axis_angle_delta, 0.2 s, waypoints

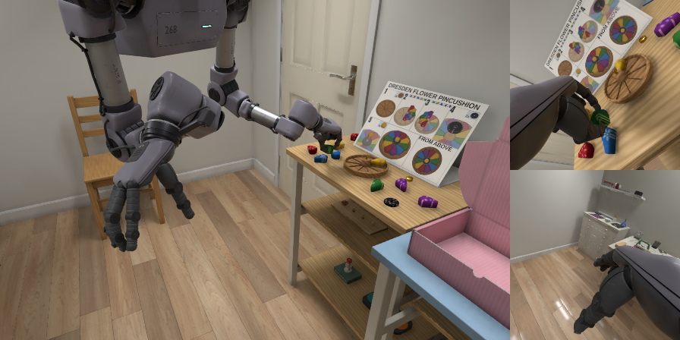R 339 -370 254, 34 -12 -93, -6 -99 10, 96, tips 15 -12 123, 26 105 124, 5 106 125, -16 106 122, -40 102 103. L 286 463 81, -12 35 -93, -56 -80 -23, 14, tips 14 -26 124, 22 -66 125, 5 -45 63, -12 -42 56, -28 -39 51. Base. Camera 706 -634 566, -51 73 -45, 83 56 -1

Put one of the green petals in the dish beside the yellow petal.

right position: 0.0 0.0 0.0; rotation: 0.91 0.11 0.39 0.1
left position: 4.7 -2.8 0.3; rotation: 0.20 -0.15 -0.97 0.6; gripper: 0.0; thumb: 0.3 -1.2 -0.2; index: -0.1 1.0 -0.3; middle: 0.0 0.0 -0.1; ring: 0.0 -0.1 0.0; little: 0.0 -0.1 0.0
base: 0.0 0.0 0.0
